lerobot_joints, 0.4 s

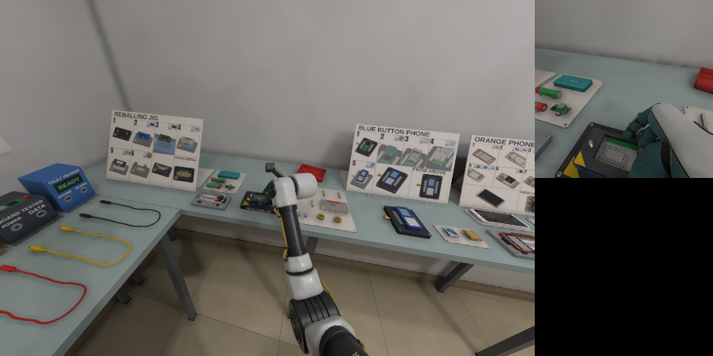R joints 49 4 95 12 -84 42, 687 -205 28, 28 51 -81, 89 -46 2, 35, tips 16 13 124, 15 80 125, 7 45 63, -11 43 56, -22 42 51. Torso joints 202. Base. Camera 171 -32 461, 80 -29 -53, -31 -95 5
{"j1.pos": 49.2, "j2.pos": 4.0, "j3.pos": 95.4, "j4.pos": 11.6, "j5.pos": -84.2, "j6.pos": 42.2, "grip.pos": 36, "thumb_x.pos": 15.9, "thumb_y.pos": 13.0, "thumb_z.pos": 124.5, "index_x.pos": 14.5, "index_y.pos": 80.2, "index_z.pos": 125.4, "middle_x.pos": 6.6, "middle_y.pos": 45.0, "middle_z.pos": 62.7, "ring_x.pos": -10.5, "ring_y.pos": 43.0, "ring_z.pos": 55.8, "little_x.pos": -22.0, "little_y.pos": 41.7, "little_z.pos": 51.1, "t1.pos": 202.3, "forward.pos": 0.0, "left.pos": 0.0, "turn_left.pos": 0.0}

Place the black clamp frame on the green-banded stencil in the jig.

{"j1.pos": 49.0, "j2.pos": 4.1, "j3.pos": 95.3, "j4.pos": 11.7, "j5.pos": -83.9, "j6.pos": 42.2, "grip.pos": 22, "thumb_x.pos": 16.1, "thumb_y.pos": 15.0, "thumb_z.pos": 124.5, "index_x.pos": 15.1, "index_y.pos": 78.2, "index_z.pos": 125.4, "middle_x.pos": 6.6, "middle_y.pos": 45.0, "middle_z.pos": 62.6, "ring_x.pos": -10.7, "ring_y.pos": 43.4, "ring_z.pos": 55.5, "little_x.pos": -21.3, "little_y.pos": 40.9, "little_z.pos": 51.3, "t1.pos": 202.3, "forward.pos": 0.0, "left.pos": 0.0, "turn_left.pos": 0.0}
